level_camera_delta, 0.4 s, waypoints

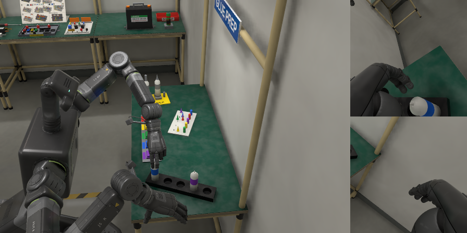R -35 875 637, 0 100 0, 98 0 20, 96, tips 15 -12 123, 21 106 124, 4 106 125, -13 107 122, -28 104 102. L -96 1012 1032, 0 100 0, -20 0 98, 49, tips 15 -15 124, 23 -78 126, 6 -78 125, -10 -40 66, -21 -39 59. Base. Camera 1898, 0 60 80, 100 0 0

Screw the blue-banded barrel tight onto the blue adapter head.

R500500500500500500500 L501534501499500499501t501501500i500500500m500501500r500500500l500500500 B500500500
